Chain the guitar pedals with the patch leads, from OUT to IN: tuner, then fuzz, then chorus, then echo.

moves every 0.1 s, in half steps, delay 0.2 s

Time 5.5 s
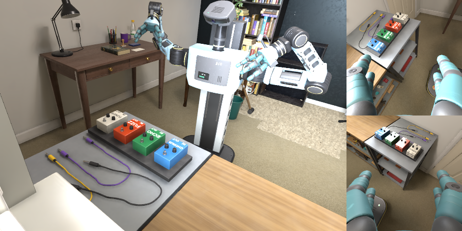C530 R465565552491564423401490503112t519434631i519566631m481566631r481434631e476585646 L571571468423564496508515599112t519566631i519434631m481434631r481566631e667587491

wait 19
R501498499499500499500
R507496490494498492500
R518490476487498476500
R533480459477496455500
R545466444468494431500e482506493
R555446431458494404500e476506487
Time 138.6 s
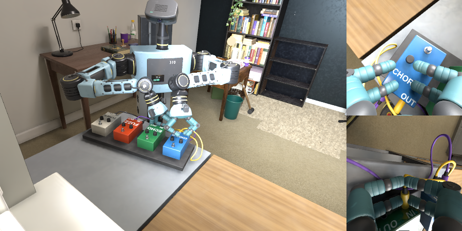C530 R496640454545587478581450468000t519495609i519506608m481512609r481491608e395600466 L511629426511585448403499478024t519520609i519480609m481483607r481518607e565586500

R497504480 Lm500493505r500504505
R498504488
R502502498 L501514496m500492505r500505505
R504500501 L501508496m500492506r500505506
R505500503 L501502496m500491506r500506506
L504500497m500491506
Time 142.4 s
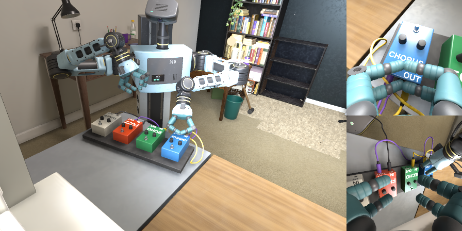C530 R464599464545587479581451467040t519472612i519528612m481528612r481472612e372587487 L509632429494573432400500509000t519505609i519493609m481493609r481503604e577589505

L483502436498496498500
L484498442i500502498
L489480463t500504500i500497499m500499499r500508507
L498456488t500514500i500487500m500490500r500517508
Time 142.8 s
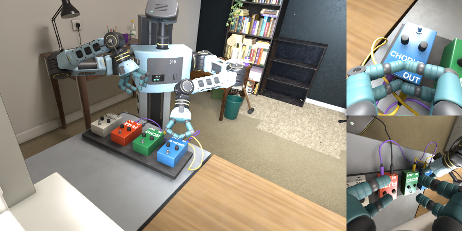C530 R464599464545587478581451467040t519472612i519528612m481528612r481472612e372587487 L507632422493573432400500509000t519506609i519493609m481492610r481502601e572589503

L504420511t500518501i500482501m500484501r500522508
L510392531t500515500m500485501r500520505
L518376554m500491500r500511502
L524376567
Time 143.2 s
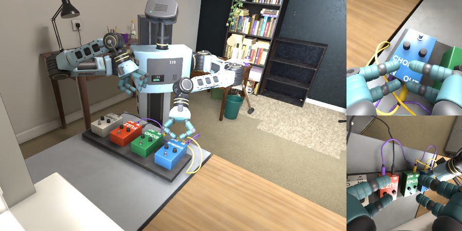C530 R463600462545587479580451467040t519472612i519528612m481528612r481472612e372587487 L506625419494573432400500508024t519521610i519480610m481481610r481518609e572584503

L526390566r500501500
L525408561t500500501
L518436544t500500501
Lt500499500i500501500
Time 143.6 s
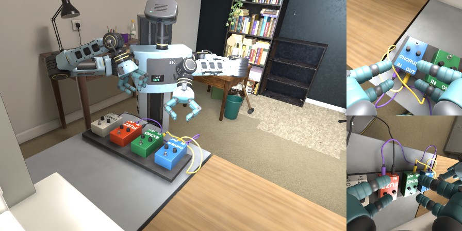C530 R464600463545587479580450467040t519472612i519528612m481528612r481472612e372587487 L510605430495572431400500508035t519525610i519474610m481475610r481525609e577577508

Lt500500499
hold
hold
hold
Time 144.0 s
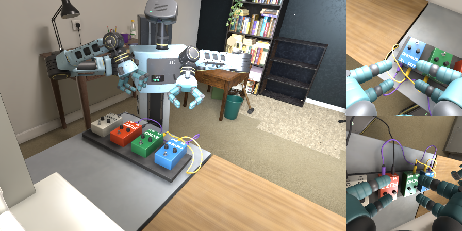C530 R464600463545587479580451467040t519472612i519528612m481528612r481472612e372587487 L511601433495572431400500508034t519525609i519475610m481475610r481525609e579575509

hold
hold
hold
hold
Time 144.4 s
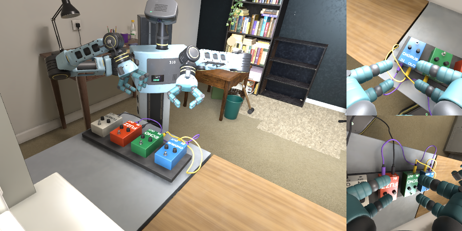C530 R464600463545587479580451467040t519472612i519528612m481528612r481472612e372587487 L511601433495573431400500508033t519525609i519475610m481475610r481525609e579575509

hold
hold
hold
hold
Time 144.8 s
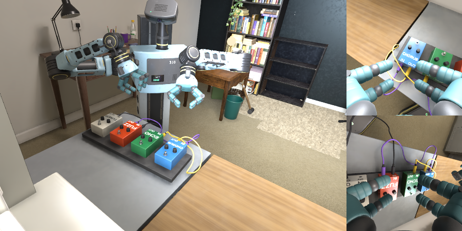C530 R464600463545587479580451467040t519472612i519528612m481528612r481472612e372587487 L511601433495573431400500508033t519525609i519475610m481475610r481525609e579575509

done
